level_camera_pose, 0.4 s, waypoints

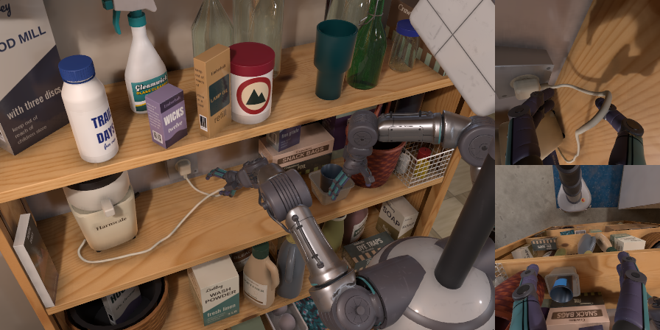R 242 743 753, 0 100 0, -92 0 -39, 83, tips 0 -50 96, 8 49 97, -8 49 97. L -79 867 891, -66 63 40, 55 77 -32, 45, tips 0 25 96, 8 -31 97, -8 -31 97. Camera 927, 0 67 75, 100 0 0
R560686438500600500408500461083t500500500i500500500m500500500 L480717473434563540555577468045t500500500i500500500m500500500

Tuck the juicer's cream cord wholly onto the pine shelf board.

R562686438500600500408500461083 L492710455435565539556576466051t500507501i500499500
